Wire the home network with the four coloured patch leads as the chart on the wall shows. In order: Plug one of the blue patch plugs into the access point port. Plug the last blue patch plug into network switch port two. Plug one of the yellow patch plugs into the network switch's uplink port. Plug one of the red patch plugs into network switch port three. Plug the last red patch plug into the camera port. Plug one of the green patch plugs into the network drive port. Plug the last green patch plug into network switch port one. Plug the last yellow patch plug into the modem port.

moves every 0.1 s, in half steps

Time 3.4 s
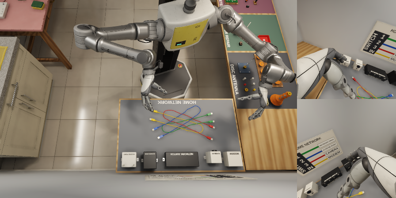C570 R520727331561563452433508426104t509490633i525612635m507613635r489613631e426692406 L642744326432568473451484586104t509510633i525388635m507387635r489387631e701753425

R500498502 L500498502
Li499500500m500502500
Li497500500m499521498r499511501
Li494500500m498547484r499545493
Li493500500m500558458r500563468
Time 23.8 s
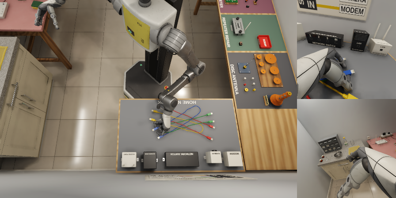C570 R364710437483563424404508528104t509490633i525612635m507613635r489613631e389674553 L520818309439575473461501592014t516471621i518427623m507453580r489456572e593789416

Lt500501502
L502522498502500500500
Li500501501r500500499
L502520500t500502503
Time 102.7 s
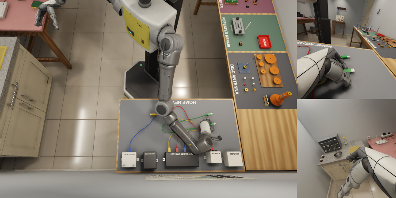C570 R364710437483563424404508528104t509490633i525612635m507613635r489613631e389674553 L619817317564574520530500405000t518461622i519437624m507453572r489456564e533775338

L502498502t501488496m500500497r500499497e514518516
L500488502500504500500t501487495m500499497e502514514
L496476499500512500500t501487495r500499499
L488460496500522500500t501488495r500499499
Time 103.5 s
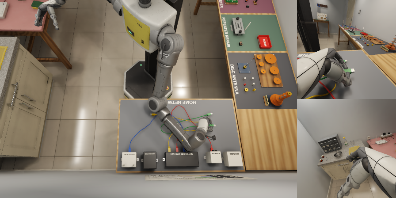C570 R364710437483563424404508528104t509490633i525612635m507613635r489613631e389674553 L612803312566575497496500400001t518461622i519437624m507451567r489454560e520782348

L425474450500556500500t501487495
L416490451500556500500t501487495
L410496454500554500500t501487495
L403500461500554500500t501488495
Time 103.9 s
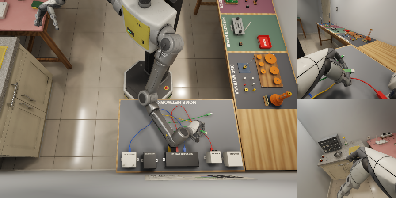C570 R364710437483563424404508528104t509490633i525612635m507613635r489613631e389674553 L594799301559575471457499410001t518461622i519437624m507451567r489454560e505785359

L399500471498554500500t501488496e443518580
L392498482498554500500t501488496e475534597
L386498491500554500500t501488496e510546607
L385502495500554502500t501487495e533548602
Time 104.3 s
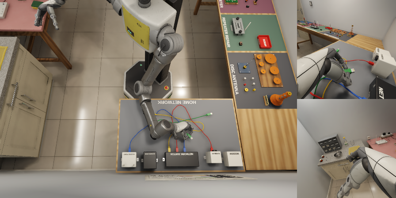C570 R364710437483563424404508528104t509490633i525612635m507613635r489613631e389674553 L570799295544575450425499434001t518461622i519437624m507451567r489454560e499791378

L383502497500554502500t501487495e545544590
L381502496500552502500t501487495e554538571
L380502494500548502500t501488496e563530550
L382502492500544502500t501488496e569524527
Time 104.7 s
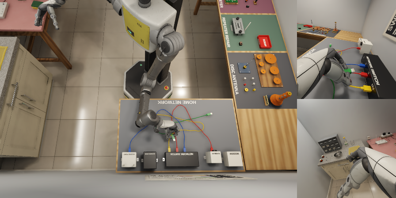C570 R364710437483563424404508528104t509490633i525612635m507613635r489613631e389675553 L543799293522575437406499465001t518461622i519437624m507451567r489454560e510799394

L382504492500542502500t501488495e570518504
L384510489500536502500t501487495e565514481
L392518482502532502500t501487495e536504475
L417532471502522502500t501488496e505498479
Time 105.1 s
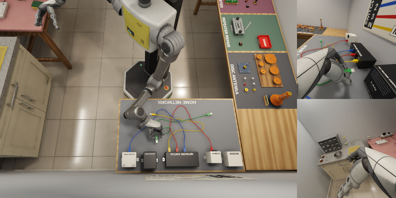C570 R364710437483563424404508528104t509490633i525612635m507613635r489613631e389674553 L517801291505575434400499491001t518461622i519437624m507451567r489454560e521802393

L445542463500514502500t501488496
L474540468t501488496
L497528477t501488495
L506514487t501488495
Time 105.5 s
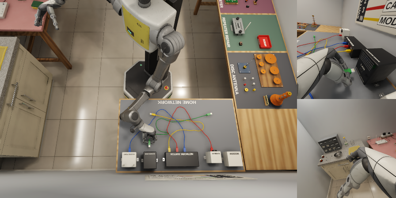C570 R364710437483563424404508528104t509490633i525612635m507613635r489613631e389675553 L509809285500575434400498498001t518461622i519437624m507451567r489454560e520801390

L505506493t501488495
Lt501488496
Lt501488496
Lt501488496
Lt501488495
L504500501t501488495
Lt501488495
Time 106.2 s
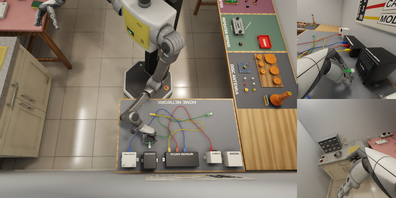C570 R364710437483563424404508528104t509490633i525612635m507613635r489613631e389675553 L509810284500575434400498497001t518461622i519437624m507451567r489454560e520801389

Lt501488496
Lt501488496
Lt501488496
Lt501488495
L502500498t501488495
Lt501488496
Lt501488496
Lt501488496
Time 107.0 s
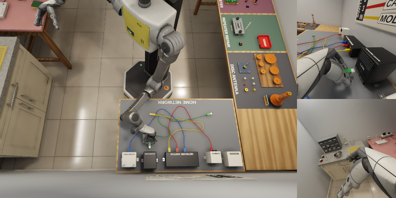C570 R364710437483563424404508528104t509490633i525612635m507613635r489613631e389675553 L509810284500575434400498497001t518461622i519437624m507451567r489454560e520801389

Lt501488495
Lt501488495
Lt501488495
Lt501488496
L503498496t501488496
L502498486t501488496
L502498476t501488496
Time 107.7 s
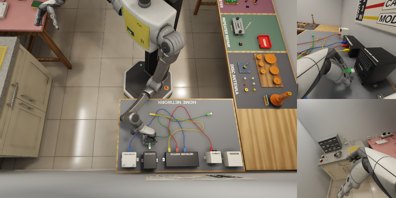C570 R364710437483563424404508528104t509490633i525612635m507613635r489613631e389675553 L509810282500575434400498497001t518461622i519437624m507451567r489454560e520801388

L502500476t501488495
L503500480t501488495
L502498486t501488495
L501498490t501488496
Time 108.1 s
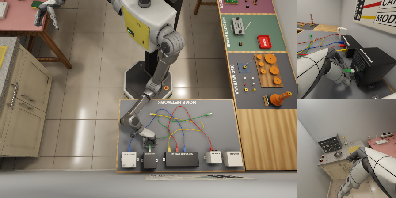C570 R364710437483563424404508528104t509490633i525612635m507613635r489613631e389675553 L509810278500575434400498497001t518461622i519437624m507451567r489454560e519800384

L503500492t501488496
L503500492t501488496
L501500492t501488495
L501500492t501487495
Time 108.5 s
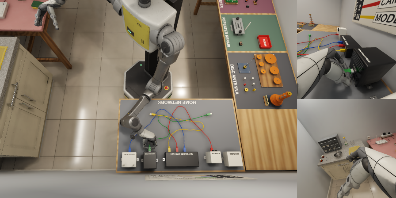C570 R364710437483563424404508528104t509490633i525612635m507613635r489613631e389675553 L509810276500575434400498497001t518461622i519437623m507451567r489454560e519799383

Lt501488496
Lt501488496
L502502498t501488496
Lt501488496
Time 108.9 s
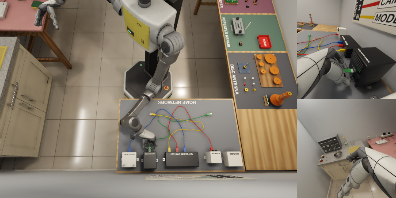C570 R364710437483563424404508528104t509490633i525612635m507613635r489613631e389674553 L509810276500575433400498497001t518461622i519437623m507451567r489454560e519799383

Lt502482493i504517491m500500501r500500501
L503500496t503474488i505525485
L503500494t503472486i503527483
L501502490t503473486i497525483
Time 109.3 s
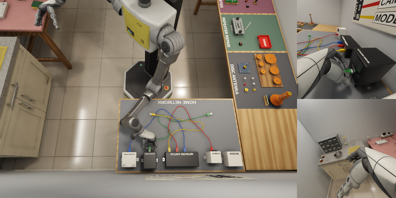C570 R364710437483563424404508528104t509490633i525612635m507613635r489613631e389674553 L509810276500575433400498497001t518461623i521438623m507451568r489454561e519799382

L502504488t503471485i502526483
L502504486500500500500t503471485r500500499
L502504484t504471485m500500499
L503506482t504470485
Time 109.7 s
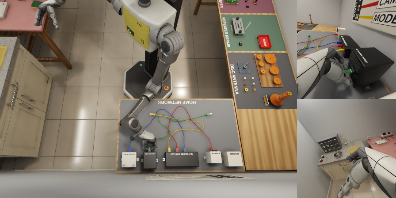C570 R364710437483563424404508528104t509490633i525612635m507613635r489613631e389674553 L509810274501575433400499497001t518462622i520438623m507451568r489454560e519799381

L503506480t504470485
L503506480t504471486
Lt504470486
L502508484t504471486
Lt504471486
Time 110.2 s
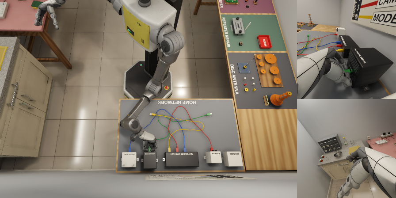C570 R364710437483563424404508528104t509490633i525612635m507613635r489613631e389674553 L509810273501575433400498497001t518462622i520438623m507451567r489454560e518798380

Lt504471486
Lt504471486
L502506488t504471486
L503504496t504471486
L502502502t504471486
L501502506t504470486
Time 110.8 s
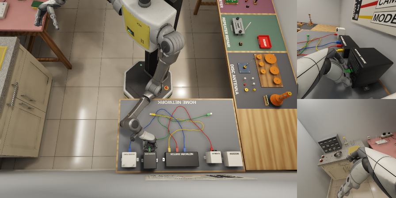C570 R364710437483563424404508528104t509490633i525612635m507613635r489613631e389674553 L509810273500574433400498497001t518462622i520438623m507451567r489454560e519799380

L501502508t504471486
Lt504471485
Lt504471485
Lt504471485
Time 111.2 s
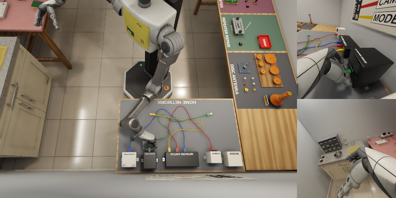C570 R364710437483563424404508528104t509490633i525612635m507613635r489613631e389675553 L509810274501574433400498497001t518462623i520438623m507451567r489454560e519799381

Lt504471485
L502502500t504471485
L503504492t504471485
L502504488t502481492i503517491
Lt500497499i500503499
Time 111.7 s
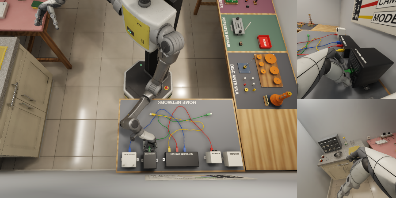C570 R364710437483563424404508528104t509490633i525612635m507613635r489613631e389675553 L509810274501574433400498497001t518462622i519438623m507451567r489454560e518798380

L503504492t500501500i501500500
L505504497i501499500
L504502501
Lt500501500i500499500
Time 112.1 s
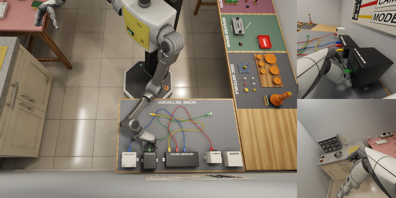C570 R364710437483563424404508528104t509490633i525612635m507613635r489613631e389674553 L509810273500575433400498497004t517464623i520436623m507451567r489454560e518798380

L504500503t500503500i500496500
Lt499503500
hold
L502494502i499500500m500501504r500501503e507500497
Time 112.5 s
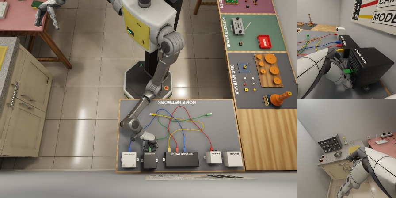C570 R364710437483563424404508528104t509490633i525612635m507613635r489613631e389675553 L509810273500575433400498497009t517467623i520432623m507451567r489454560e519799381

L503484509m500502507r500501506
L507470519m500502508r500501507
L517454535500496500500t500499500i499500501m500501508r500501506
L535448550500486500500t500502500i499497501r500501505
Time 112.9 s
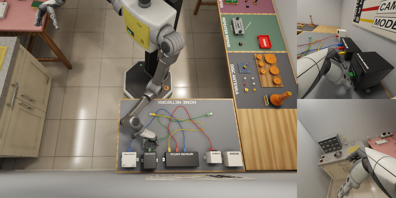C570 R364710437483563424404508528104t509490633i525612635m507613635r489613631e389675553 L511804277501574433400498497008t517467623i519433623m507454576r489455567e519799382

L562458562500472500500t499504499i499494500r500501504
L585474565500458500500m500499502e504506517
L600490563500450500500e508504511
L604502560502446498500t500501500
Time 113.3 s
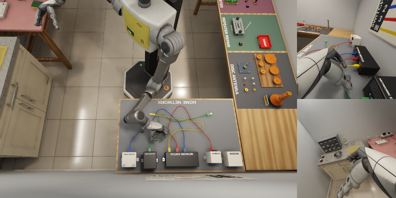C570 R364710437483563424404508528104t509490633i525612635m507613635r489613631e389675553 L527798291518574435404497471014t516471622i518427623m507453580r489456571e520800387

L601506556502444498500e491498503
L597506553502442498500e487496494
L594506550502442498500e477492491
L592506548502442498500e464488486
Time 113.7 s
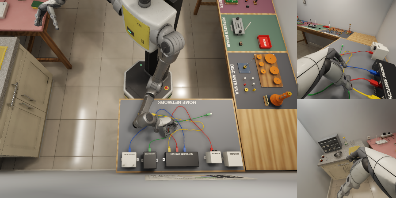C570 R364710437483563424404508528104t509490633i525612635m507613635r489613631e389674553 L548799303542575449424498436015t516471622i518427623m507453580r489456571e518800387

L590506548502442498500e459486478
L592506548500442498500e466484469
L596506549500442498500e474482460
L598506549502444498500e479478450
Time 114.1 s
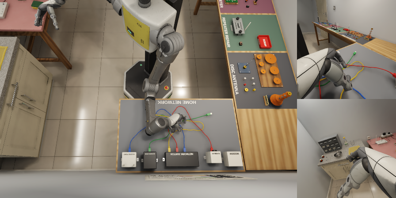C570 R364710437483563424404508528104t509490633i525612635m507613635r489613631e389675553 L568800313559575470456499410015t516471622i518427623m507453580r489456571e511797381

L603506552502442498500e479472438
L607508553500444498500e483466427
L607516554500448500500e491462422
L601524552502454500500e503464424
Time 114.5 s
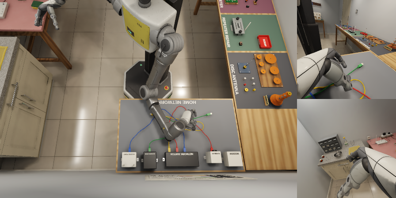C570 R364710437483563424404508528104t509490633i525612635m507613635r489613631e389674553 L590802326566575495494499400015t516471622i518427623m507453580r489456571e508790367

L586530545502466498500e511470437
L567532536500478498500e513480455
L543524525e508488477
L524516514e502492488
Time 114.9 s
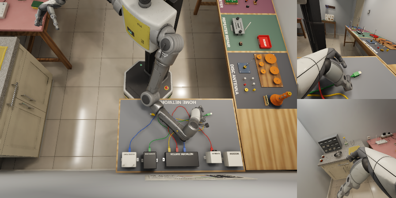C570 R364710437483563424404508528104t509490633i525612635m507613635r489613631e389674553 L605808334566575507511500401015t516471622i518427623m507453580r489456571e511786357

L511510508e495492491
L506504503500500500500e493494491
L504502501
hold
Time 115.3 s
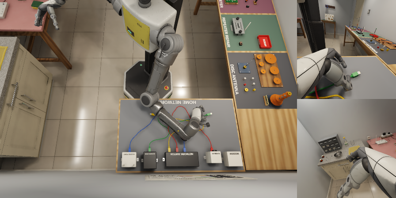C570 R364710437483563424404508528104t509490633i525612635m507613635r489613631e389675553 L606809334566575507511500401015t516471622i518427623m507453580r489456571e510785356

hold
hold
hold
L508502501500498500500e501494490
L516506500500494500500e507488479
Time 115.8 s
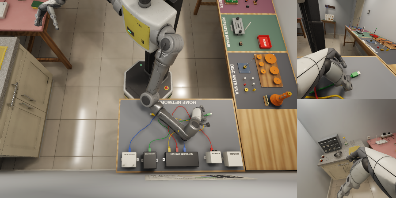C570 R364710437483563424404508528104t509490633i525612635m507613635r489613631e389675553 L607810335566575508512500401015t516471622i518427623m507453580r489456571e510785355

L526512502500486500500e519482464
L534518503500480500500e536484463
L534524503500482500500
L530528504500486500500t500499500i500501500
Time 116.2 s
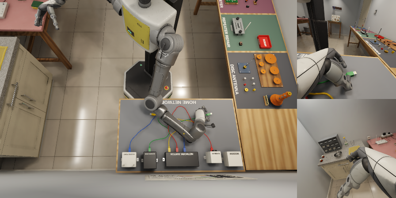C570 R364710437483563424404508528104t509490633i525612635m507613635r489613631e389674553 L613813335565574516524500403015t516471622i518427623m507453580r489456571e517782349

L519524505t501495500i501505500
L512516504
L504508501t501496500i501505500
Lt501496500i500505500
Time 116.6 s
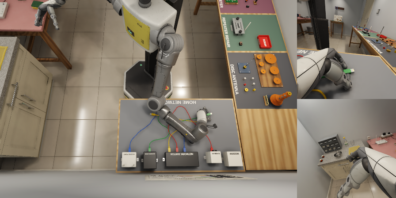C570 R364710437483563424404508528104t509490633i525612635m507613635r489613631e389674553 L616817336564574518527500404008t517466622i519431624m507453580r489456571e520782348

Lt501496500i500505500
Lt501496500i500505500
Lt501496500i501505500
Lt500499500i500502499
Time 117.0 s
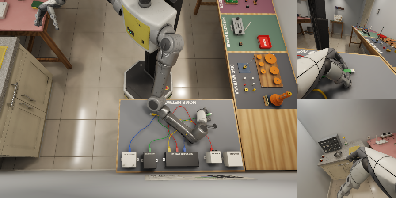C570 R364710437483563424404508528104t509490633i525612635m507613635r489613631e389674553 L616817336564574518527500404002t517463622i519436624m507453580r489456571e520782348

Lt500495498i501506497m500500498r500500498
Lt501490496i502510494m500500496r500500497
Lt501489496i502511495r500500497
Lt501489496m500500497r500500497
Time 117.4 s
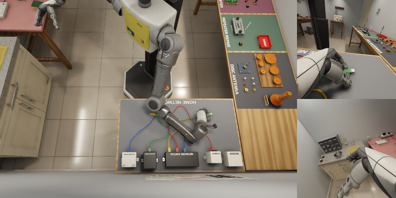C570 R364710437483563424404508528104t509490633i525612635m507613635r489613631e389674553 L616817336564574518527500404001t518462622i519437623m507453576r489456568e520782348

Lt501489497m500500497r500500497
Lt501489496m500500497r500500497
Lt501489496m500500497r500499497
Lt501489496m500500497r500499497
L502496500500502502500t501489496m500500497r500499497
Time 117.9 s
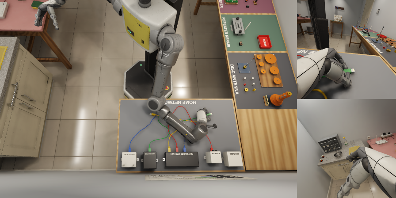C570 R364710437483563424404508528104t509490633i525612635m507613635r489613631e389674553 L616817336564574518527500404001t518462622i519437623m507453572r489455564e520782348

L500490500500508500500t501489496m500500497r500499497
L498482500500516500500t501489496m500499497
L496472499500526500500t501489496r500499498
L492462497500536500500t501489496r500499499
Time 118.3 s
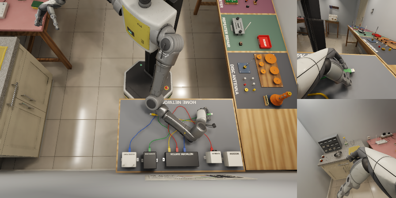C570 R364710437483563424404508528104t509490633i525612635m507613635r489613631e389674553 L615814335566575510515500401001t518462622i519437623m507452568r489454561e516784351

L489454492500544500500t501489496
L484452487500550500500t501489496
L478454483500552500500t501489496
L473462476500552500500t501489496
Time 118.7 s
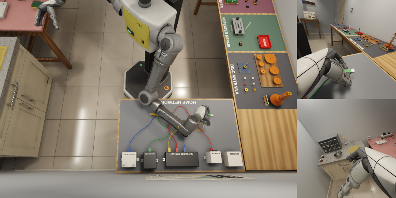C570 R364710437483563424404508528104t509490633i525612635m507613635r489613631e389674553 L612804331564575487480500402001t518462622i519437623m507452568r489454560e506786361

L471472467498552500500t501489496
L465482462498554500500t501489496e447496541
L464490460500554500500t501489496e435482529
L462496458500552500500t501489496e432472520
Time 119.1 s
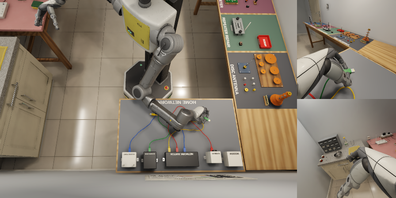C570 R364710437483563424404508528104t509490633i525612635m507613635r489613631e389674553 L604800322554576463444499417001t518462622i519437623m507452568r489454560e495785369

L460498456498552500500t501489496e437468515
L459500451498554500500t501489496e442466509
L457500449500554500500t501489496e449464504
L455502447500552500500t501489496e456466499
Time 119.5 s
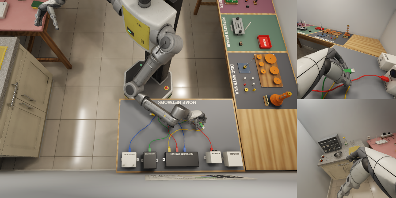C570 R364710437483563424404508528104t509490633i525612635m507613635r489613631e389674553 L594799311535575445416499445001t518462622i519437623m507452568r489454560e483778371

L454504443498552502500e466470495
L455510435498552502500e478474487
L457520425500552502500e489476478
L467532422500546502500e501482468
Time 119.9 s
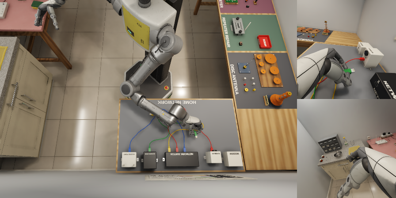C570 R364710437483563424404508528104t509490633i525612635m507613635r489613631e389674553 L583802297512575435402498481001t518462622i519437623m507452568r489454560e478772368

L480540428500534502500e508484463
L492540446500520502500e509486465
L497528465500510502500e504484470
L501518482e499484478
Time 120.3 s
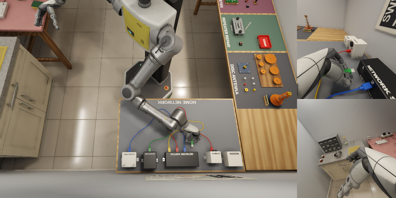C570 R364710437483563424404508528104t509490633i525612635m507613635r489613631e389675553 L579809285500575434400498498001t518462622i519437623m507452568r489454560e479769361

L501508492500500500500e497484481
Le494484485
L502500498e494484485
Le496486487
